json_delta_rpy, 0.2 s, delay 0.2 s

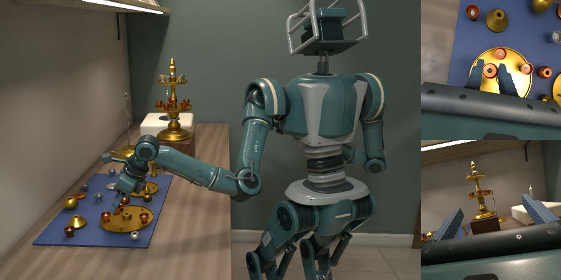R 305 74 212, 46 80 38, 87 -50 1, 110. L -54 734 78, 20 46 -86, 92 -40 -1, 27. Base. Camera -1004 775 577, 90 -32 -31, -33 -94 0

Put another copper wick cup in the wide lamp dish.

{"left": {"position": {"x": 20.7, "y": -27.9, "z": -6.1}, "grip": 0.19}}
